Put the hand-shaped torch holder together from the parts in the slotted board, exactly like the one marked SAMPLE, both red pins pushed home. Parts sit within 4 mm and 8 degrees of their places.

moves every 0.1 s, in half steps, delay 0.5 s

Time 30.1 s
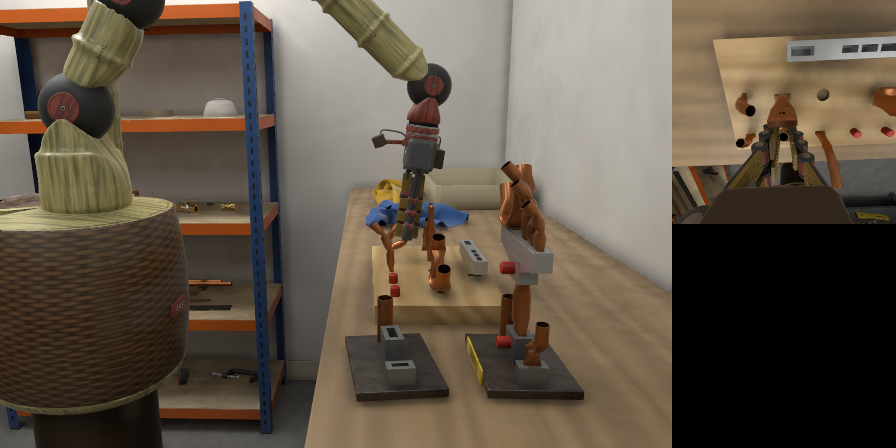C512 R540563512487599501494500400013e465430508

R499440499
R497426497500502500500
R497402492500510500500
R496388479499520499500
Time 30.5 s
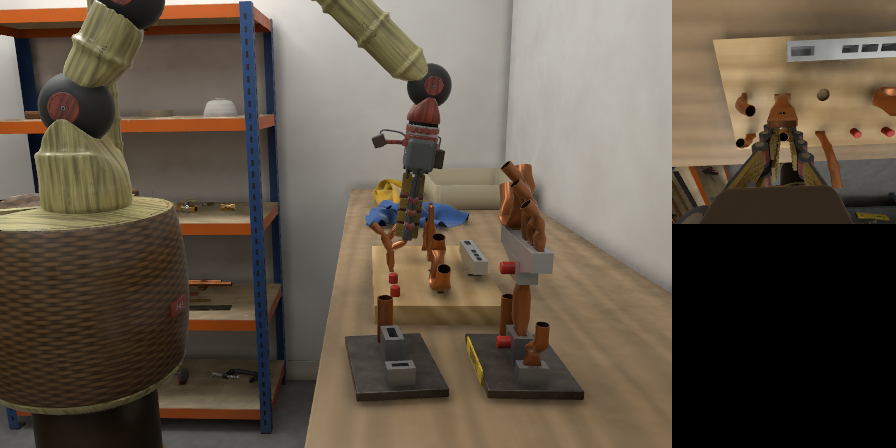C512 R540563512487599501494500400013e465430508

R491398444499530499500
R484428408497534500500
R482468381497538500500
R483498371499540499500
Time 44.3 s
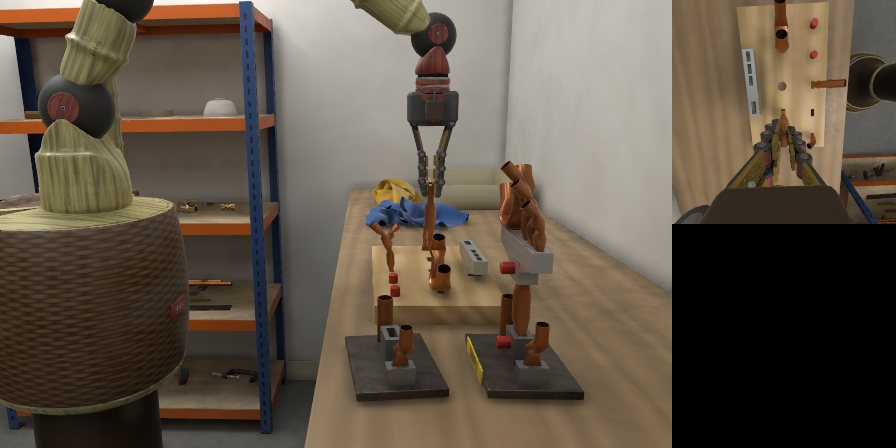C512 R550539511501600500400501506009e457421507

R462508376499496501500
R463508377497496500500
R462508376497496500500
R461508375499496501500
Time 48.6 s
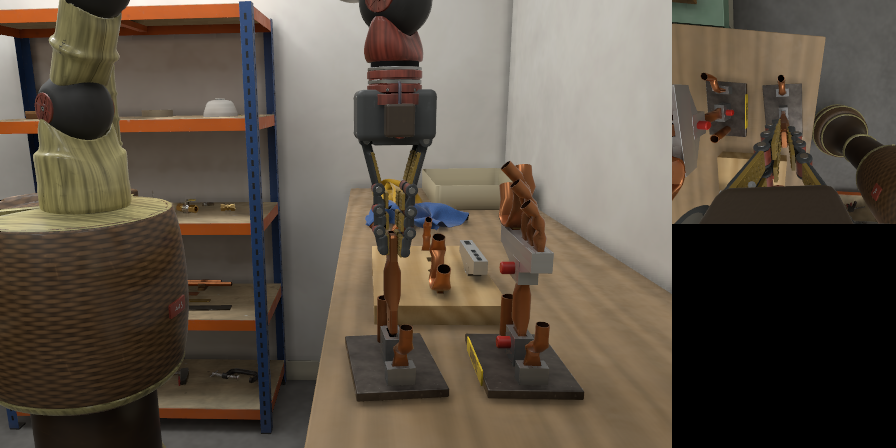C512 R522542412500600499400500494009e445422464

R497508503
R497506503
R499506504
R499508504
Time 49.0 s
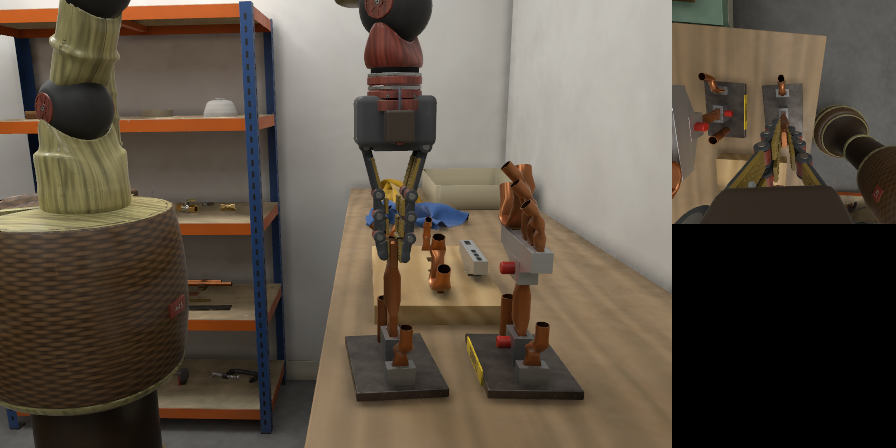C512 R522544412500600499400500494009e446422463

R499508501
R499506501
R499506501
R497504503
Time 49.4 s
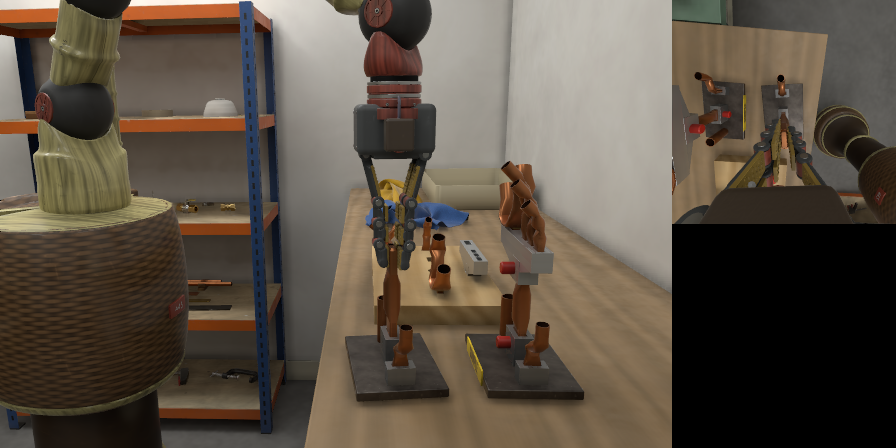C512 R522546412500600499400500494009e446423463

R497502503
hold
R499500501
hold
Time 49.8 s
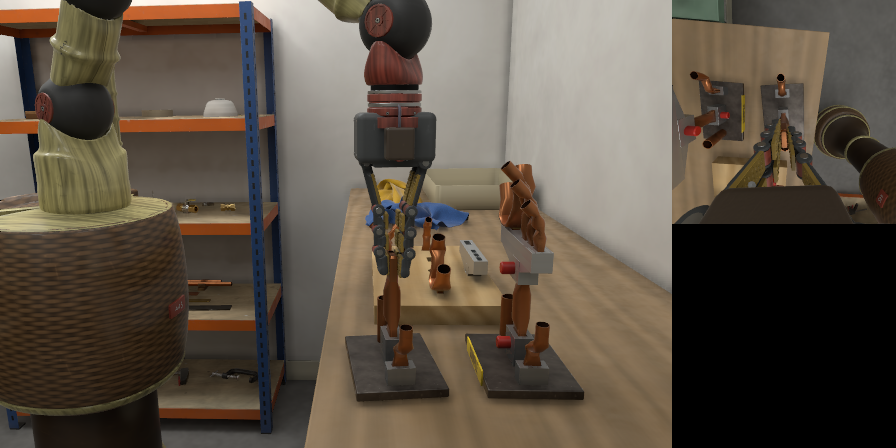C512 R522549412500600499400500494009e447424462

hold
R499496501
hold
hold
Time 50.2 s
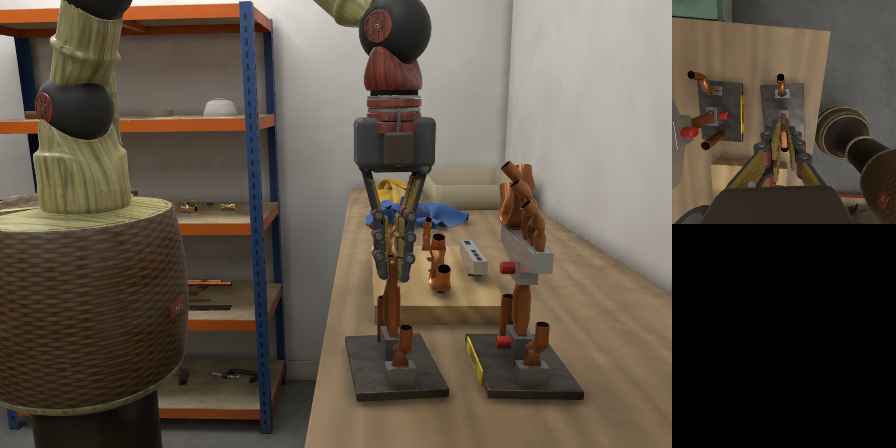C512 R522550412500600499400500494009e447425462

hold
R497496503500500500510
R497496503500500500506
hold
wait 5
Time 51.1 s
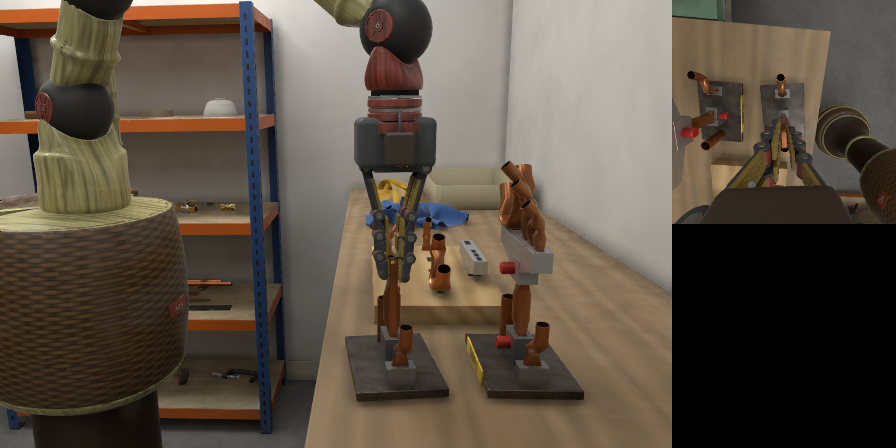C512 R522550412500600500400500494009e448425462

R500466503499500499528
R502440510
R520440542
R540466582500502500500
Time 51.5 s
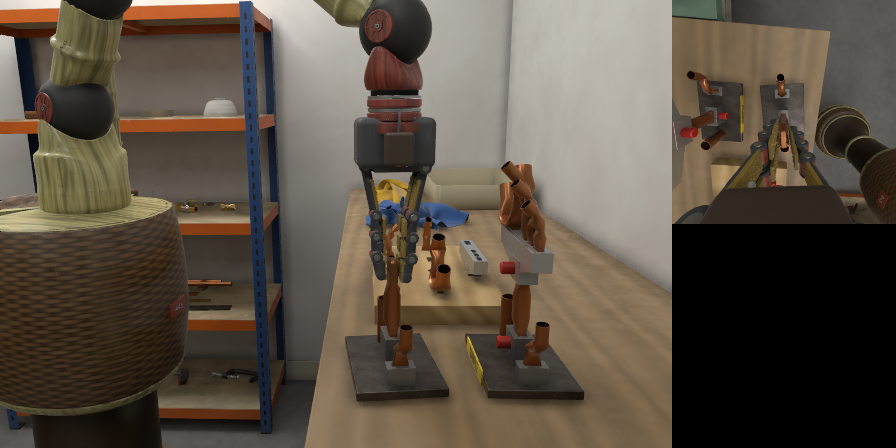C512 R522550412500600500400500494015e447425462

R560490604500504500500
R565506611500504500500
R563512613500504500500
R562510611501506499500
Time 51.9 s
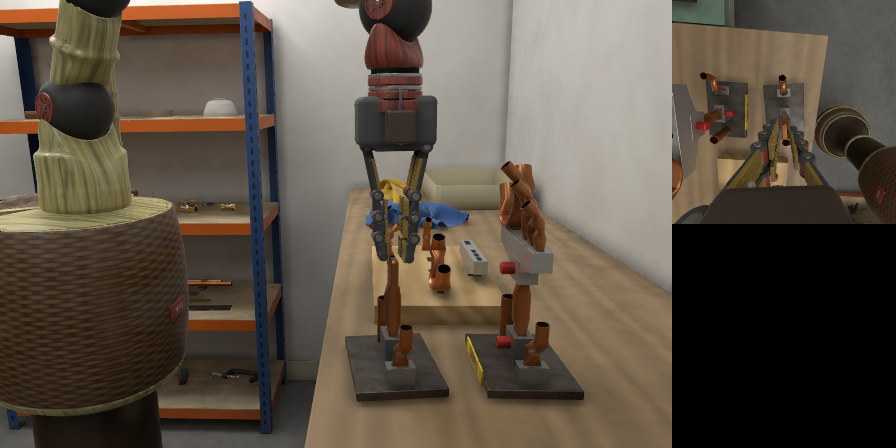C512 R523542413501600499400501494015e445422464

R560508613501506499500
R560510613501506499500
R563512613501506499500
R562514611501506499500
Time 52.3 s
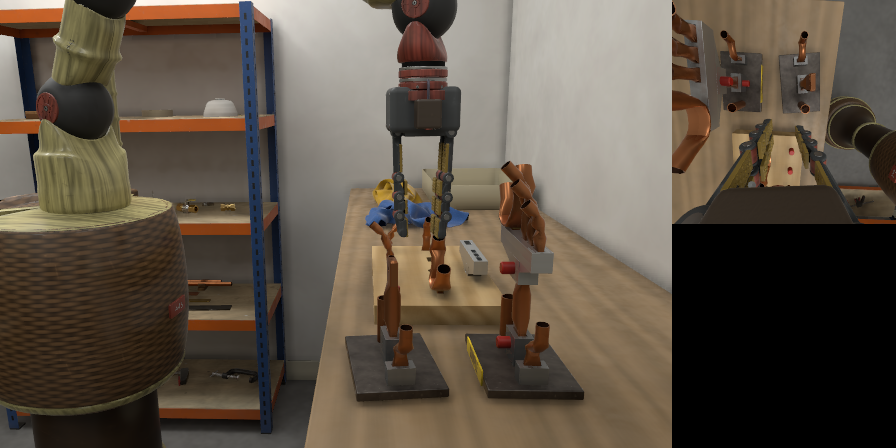C512 R535541435500600499400500497040e450421473

R563516610503504497500
R559522606501504496500
R549540587
R536554566501504499500
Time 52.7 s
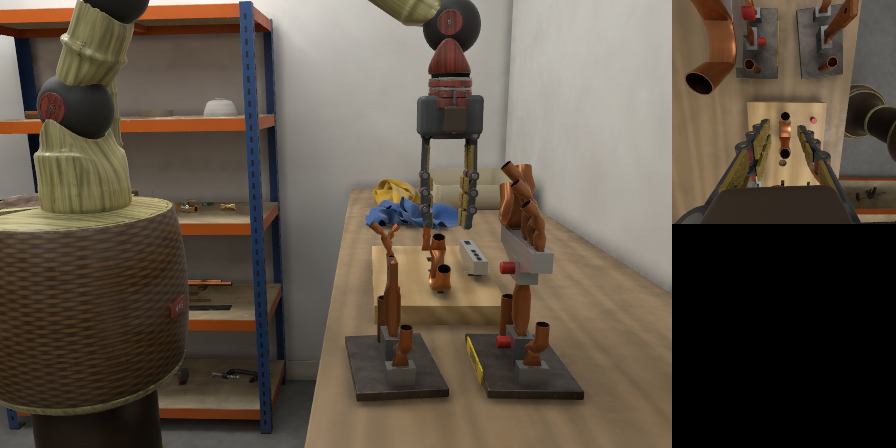C512 R549544459500600499400500501043e458425483

R519554535
R506542511
R499520499
hold
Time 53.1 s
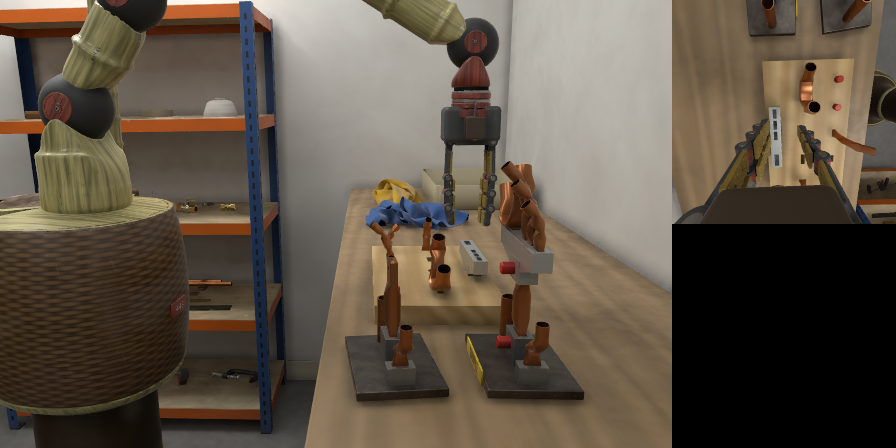C512 R563549482501600499400501505043e467431493

hold
hold
hold
hold
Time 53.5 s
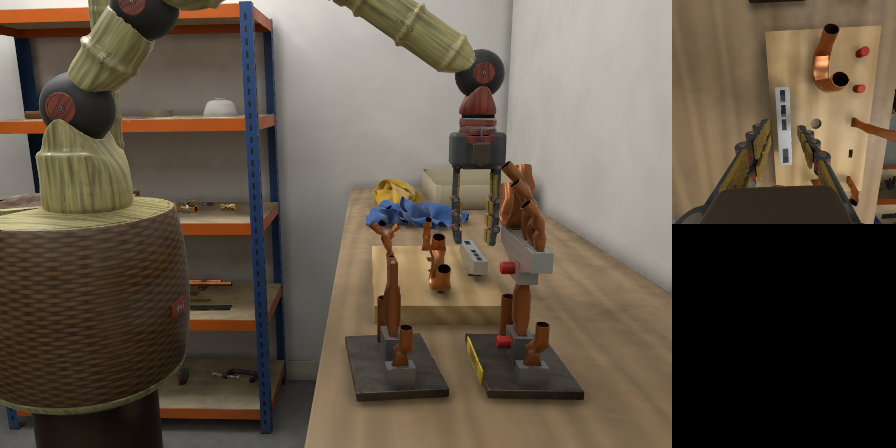C512 R567560490501600499400501506043e473439497

R496498496
R496496493
hold
R497496497
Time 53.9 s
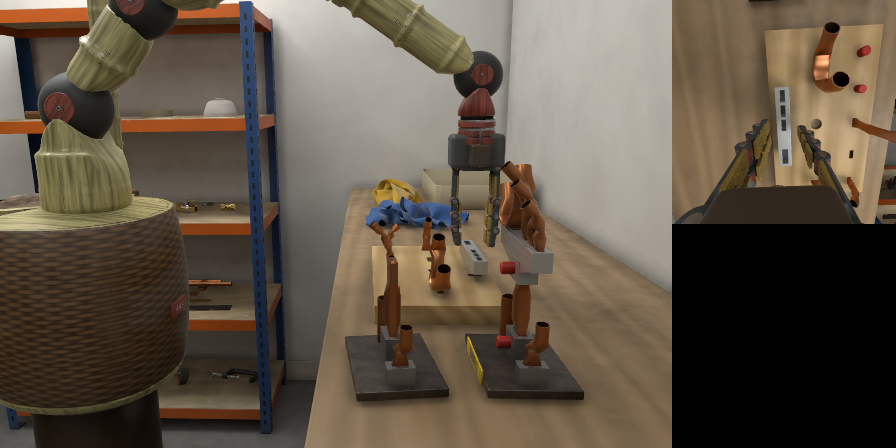C512 R567560490501600499400501506043e474439497

hold
hold
R497504500
R497514500
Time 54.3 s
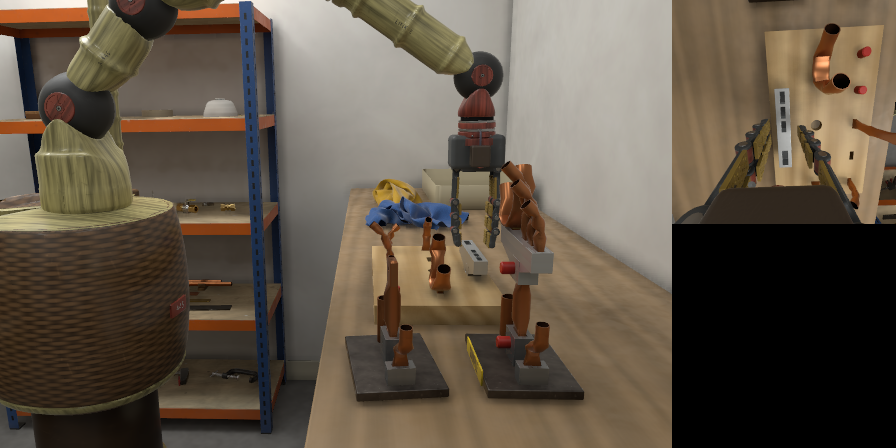C512 R567560489501600499400501506043e473439497

R497526500
R500532500
R499528499
R497518500
R496506499
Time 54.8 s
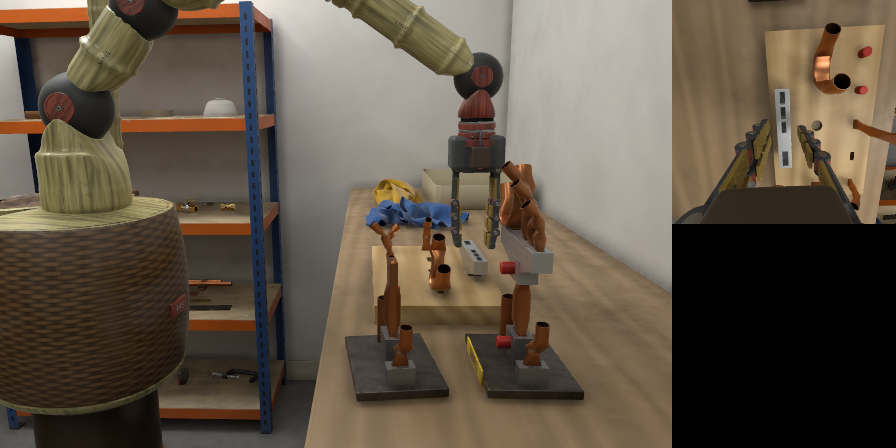C512 R567561489501600499400501506043e474440497

hold
hold
hold
R499498499501500499460
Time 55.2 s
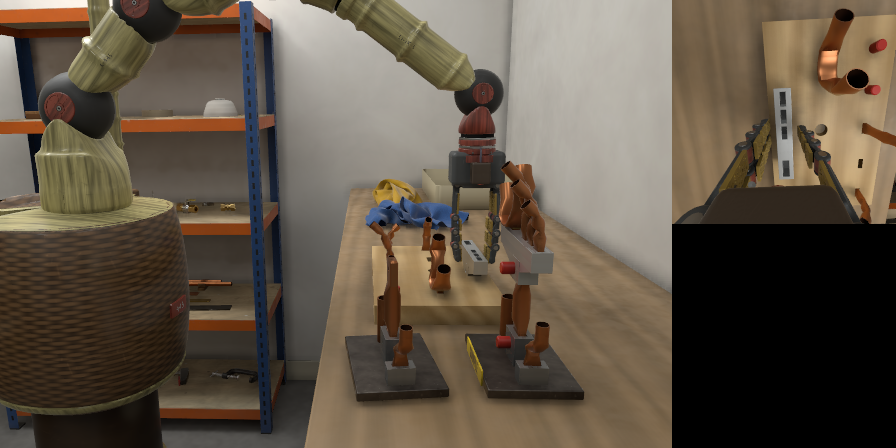C512 R567568489501600499400501506043e476443497

R499498499501500499460
R496496499500500500460
hold
R497496500500500500460
R499496499
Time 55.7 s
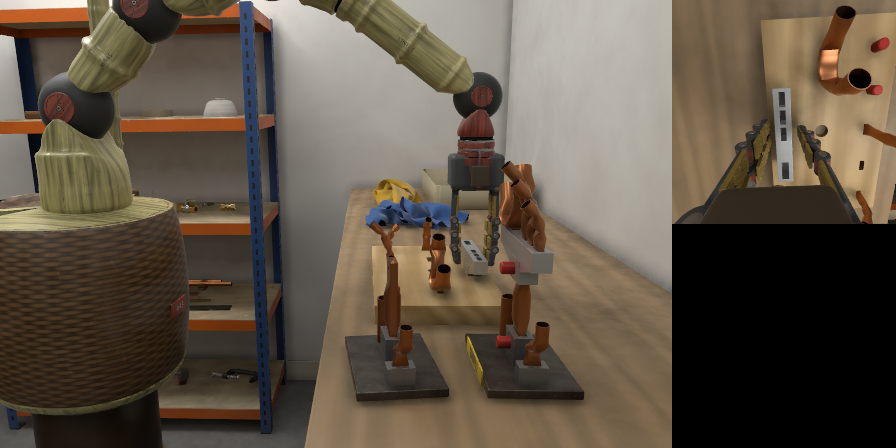C512 R567568489501600499400501506043e476444497

hold
hold
hold
hold
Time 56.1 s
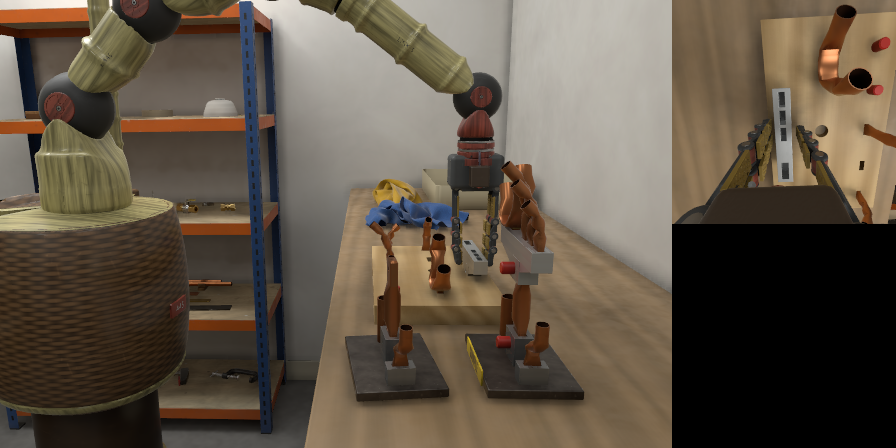C512 R567569489502600500400502506035e476444497

hold
hold
R497482497
R497464497
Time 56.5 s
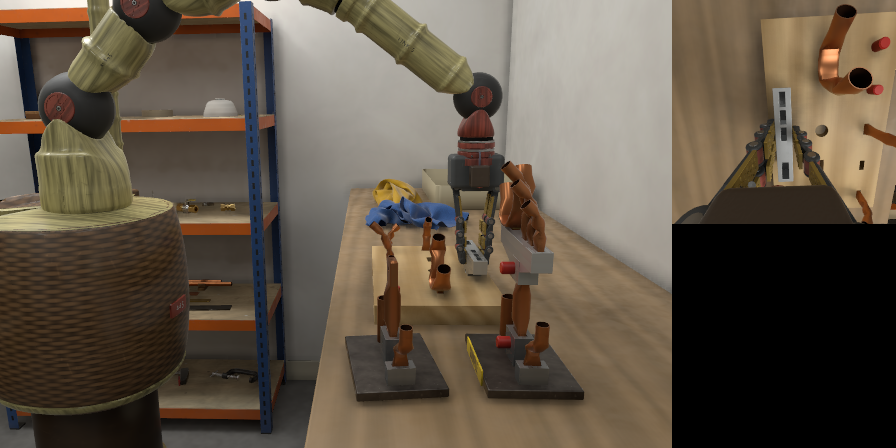C512 R567569489501600500400501506024e476444497

R499438499
R494420497
R489396486500498500500
R478384468
R463398435500496500500
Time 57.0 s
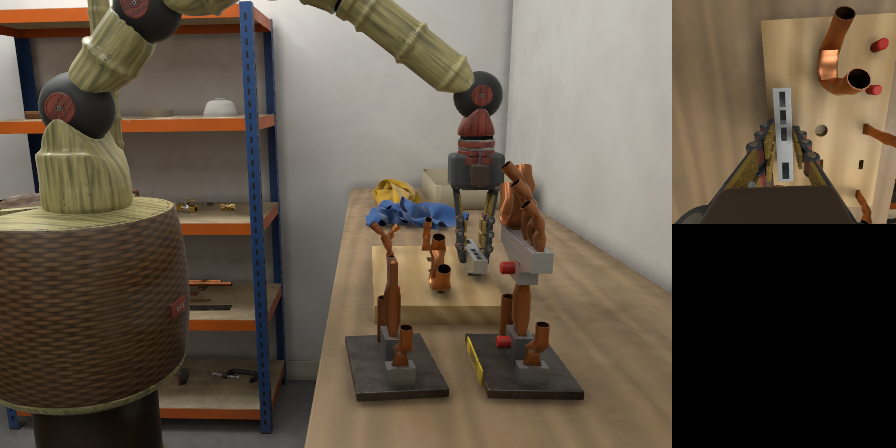C512 R567567489501600500400501506023e476443497

R445428407
R435458389501496501500
R432472383500494503500
R430480383500494503500
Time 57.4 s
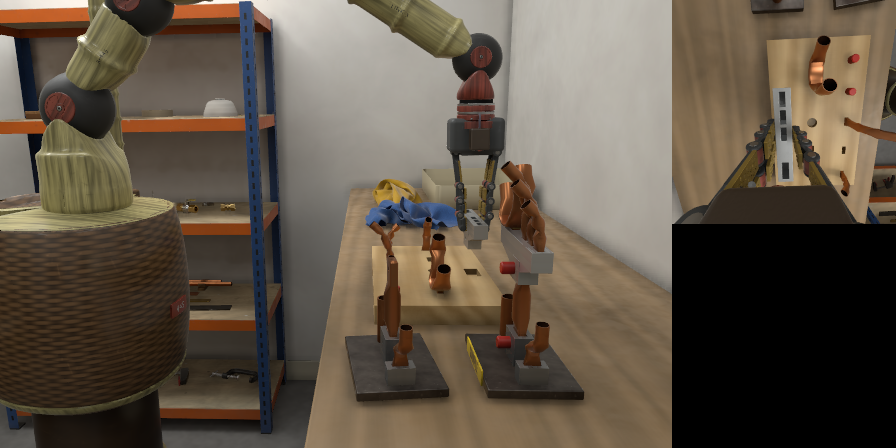C512 R566550487502600500400502505023e471435497

R431480385499494501500
R430480383499496501500
R430480383499496501500
R430480383499494501500
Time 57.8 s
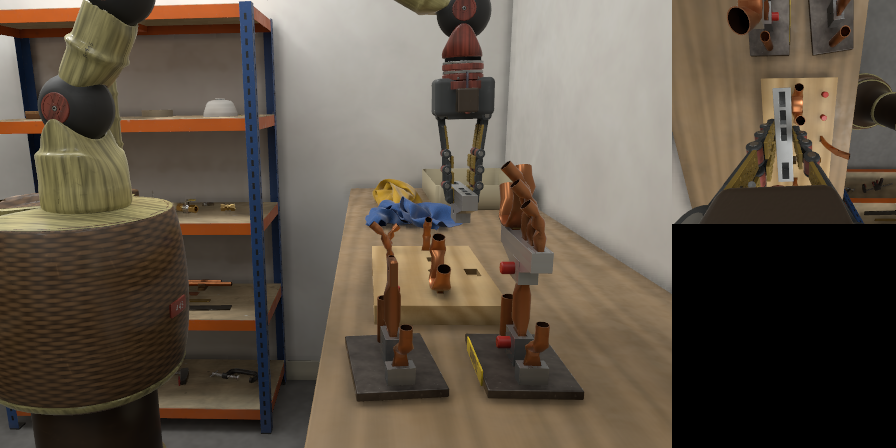C512 R554536468502600500400502502023e460424489

R431482385
R435486395499496501500
R444492409
R460502435499498501500
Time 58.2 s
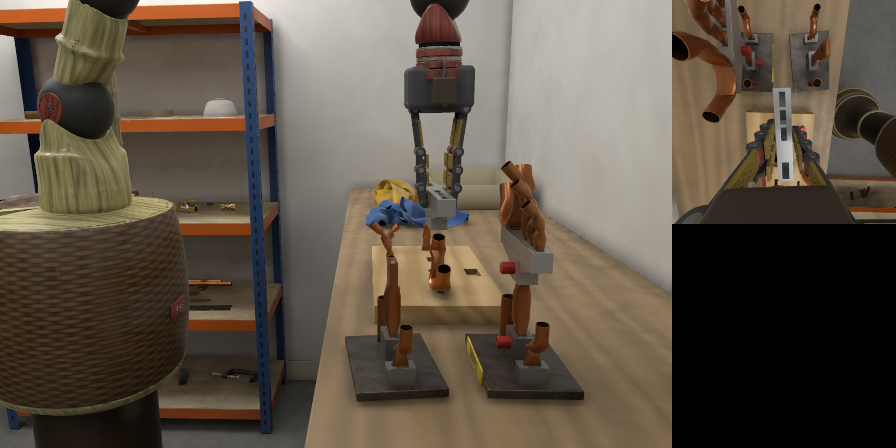C512 R540533443502600500400502498023e451419479

R474512463
R490510487
R497500500
hold
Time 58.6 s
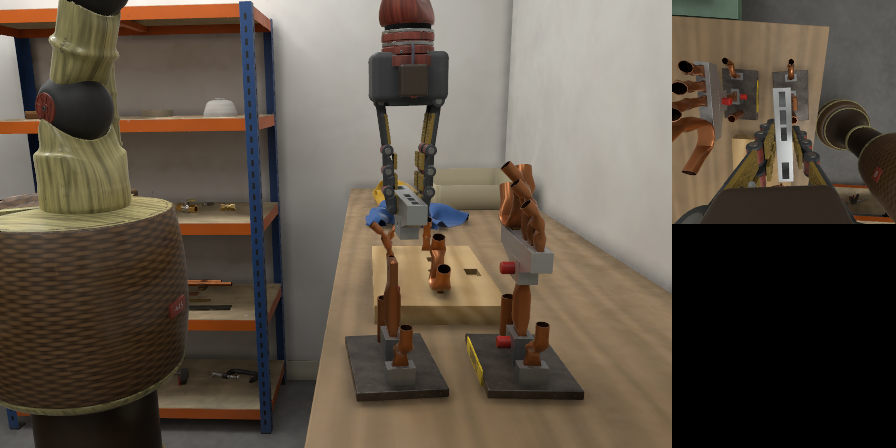C512 R526531419501600500400501495023e444417470

hold
hold
hold
R499494504
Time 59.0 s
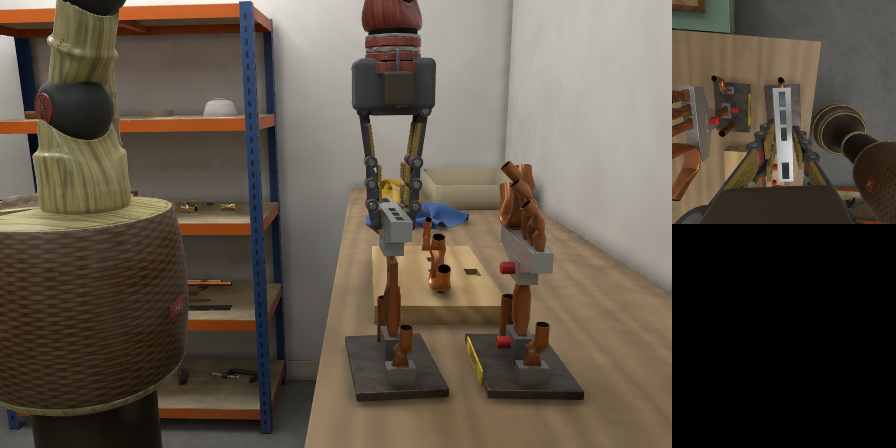C512 R522533411501600500400501494023e442419465

R499494507
hold
hold
hold
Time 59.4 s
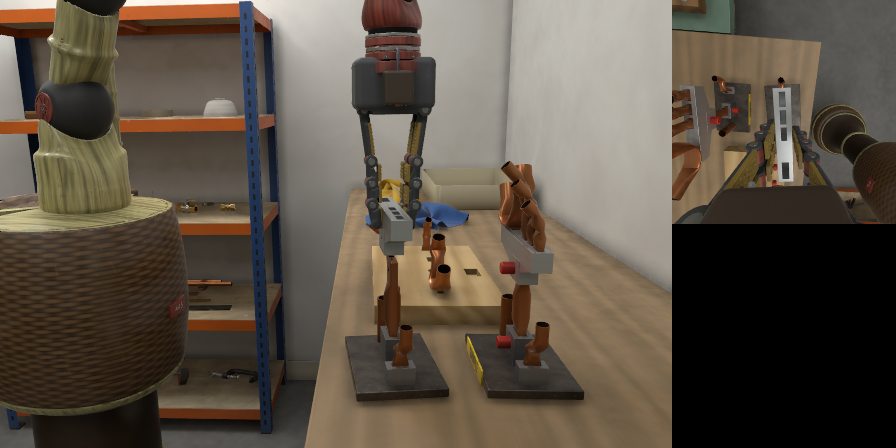C512 R521533412501600500400501494023e442418465

hold
hold
hold
hold
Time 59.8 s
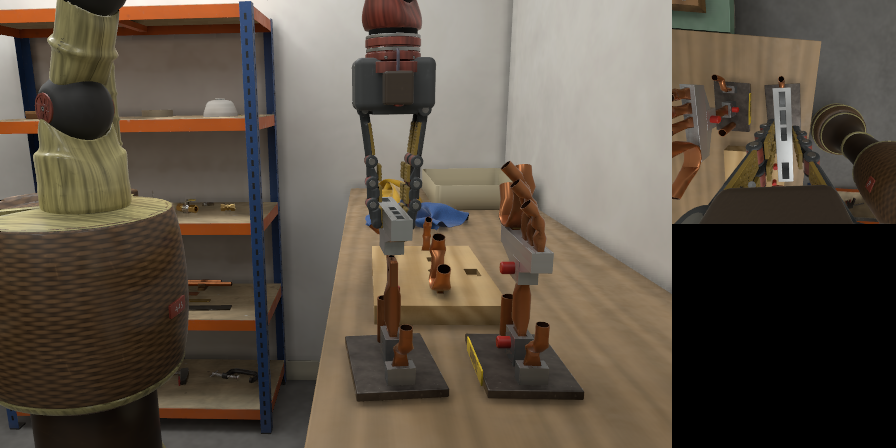C512 R522533412501600500400501494023e442418465

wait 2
R499498504
R499502504
R499504504
R499502504
R499500504
R499500504
R497500503
R499502501
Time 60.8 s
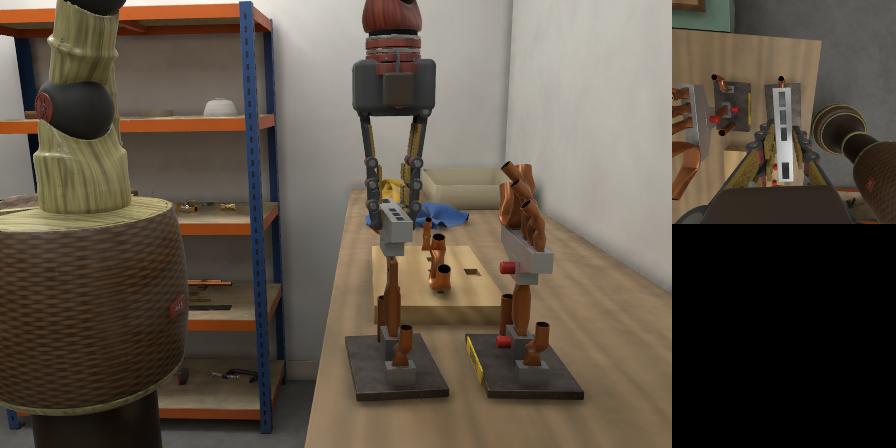C512 R522534412501600500400501494023e442419465

R499504501
R499504501
R496508504
R496512504
